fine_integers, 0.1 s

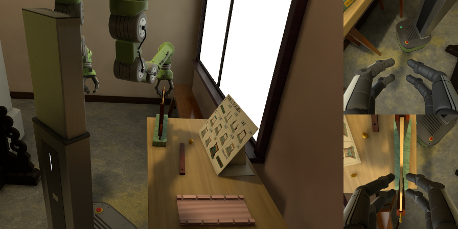R 530 -7 248, 1 -2 -100, -67 74 -2, 21, tips 18 -19 147, 18 18 147, -18 18 147, -18 -18 146. L 352 464 158, -17 -49 -85, -94 34 -1, 24, tips 19 20 146, 18 -20 147, -18 -20 146, -18 20 147. Base. Camera -624 -1000 842, 71 56 -43, 65 -75 8
53019,-655,24808,-11240,29256,-348,2084,1838,-1874,14654,1842,1810,14692,-1842,1813,14672,-1842,-1839,14628,35235,46436,15752,15269,-21822,4345,2364,1873,1992,14642,1842,-1972,14679,-1842,-1961,14636,-1842,1961,14654,0,0,0

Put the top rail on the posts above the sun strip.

53003,-605,26037,-11257,29274,-350,2155,1838,-1932,14648,1842,1859,14690,-1842,1868,14670,-1842,-1898,14626,35233,46427,15756,15271,-21826,4340,2372,1897,1926,14681,1842,-1980,14674,-1842,-1928,14622,-1842,1991,14663,11,10,0
